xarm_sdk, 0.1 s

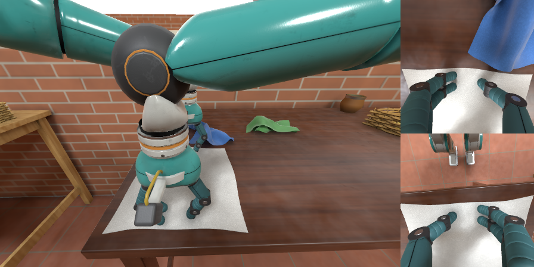R 346 45 17, 1 0 -100, 0 100 0, 37, tips 0 -28 146, 12 26 147, -12 26 147. L 553 41 17, 1 1 -100, 0 -100 -1, 37, tips 0 27 145, 12 -27 147, -12 -27 147. Base. Head 0 29. Camera 199 0 260, 88 0 -48, 0 -100 0
right.set_servo_cartesian([345.7, 44.7, 17.0, 179.8, 0.7, 179.9])
right.set_gripper_position(248)
right.move_thumb(0.0, -27.7, 145.7)
right.move_index(11.5, 26.2, 146.5)
right.move_middle(-11.5, 26.0, 146.7)
left.set_servo_cartesian([553.3, 40.6, 17.1, -179.2, -0.6, -0.3])
left.set_gripper_position(248)
left.move_thumb(0.0, 27.3, 145.2)
left.move_index(11.5, -26.6, 146.7)
left.move_middle(-11.5, -26.7, 146.6)
base.move(0.0, 0.0, 0.0)
head.move(0.0, 28.5)

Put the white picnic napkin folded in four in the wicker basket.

right.set_servo_cartesian([345.7, 43.7, 13.0, 180.0, 0.6, 179.9])
right.set_gripper_position(252)
right.move_thumb(0.0, -28.0, 145.7)
right.move_index(11.5, 26.8, 147.0)
right.move_middle(-11.5, 26.7, 147.0)
left.set_servo_cartesian([553.3, 41.3, 11.9, -179.2, -0.5, -0.2])
left.set_gripper_position(252)
left.move_thumb(0.0, 27.6, 145.5)
left.move_index(11.5, -26.7, 146.7)
left.move_middle(-11.5, -26.9, 146.7)
base.move(0.0, -0.2, 0.0)
head.move(0.1, 28.5)
